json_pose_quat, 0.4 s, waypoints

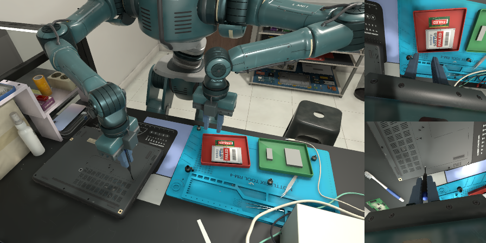R 509 29 126, -1 0 -100, -100 8 1, 10. L 328 224 150, -1 0 -100, 4 100 0, 28. Base. Camera 824 327 625, -69 -28 -67, -35 94 -3
{"right": {"position": [0.509, 0.029, 0.126], "rotation": [0.002, 0.677, -0.736, -0.004], "gripper": 0.010}, "left": {"position": [0.328, 0.224, 0.150], "rotation": [0.007, -0.020, -1.000, -0.002], "gripper": 0.028}, "base": [0.000, 0.000, 0.000]}

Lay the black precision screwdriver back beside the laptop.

{"right": {"position": [0.509, 0.028, 0.134], "rotation": [0.003, 0.629, -0.778, -0.006], "gripper": 0.000}, "left": {"position": [0.329, 0.224, 0.150]}}
